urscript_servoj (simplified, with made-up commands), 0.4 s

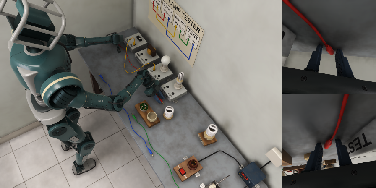R joints 42 9 -48 50 -8 -84 -81, 592 -262 16, 29 -62 -73, 90 43 0, 29. L joints 34 11 -27 56 -20 -79 -92, 586 339 16, 30 63 -72, -91 42 -1, 29. Torso joints 481. Base. Camera -22 -923 1459, 31 44 -84, 85 -52 4
right: servoj([0.7411, 0.1495, -0.8323, 0.8729, -0.1351, -1.4708, -1.4087])
right: rq_move(188)
left: servoj([0.5992, 0.1954, -0.4790, 0.9753, -0.3532, -1.3797, -1.6142])
left: rq_move(187)
set_torso([0.481])
set_base([0.000, 0.000, 0.0000])

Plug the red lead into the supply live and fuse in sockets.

right: servoj([0.7423, 0.1463, -0.8335, 0.8619, -0.1353, -1.4635, -1.4064])
right: rq_move(255)
left: servoj([0.6011, 0.1932, -0.4802, 0.9654, -0.3543, -1.3737, -1.6108])
left: rq_move(254)
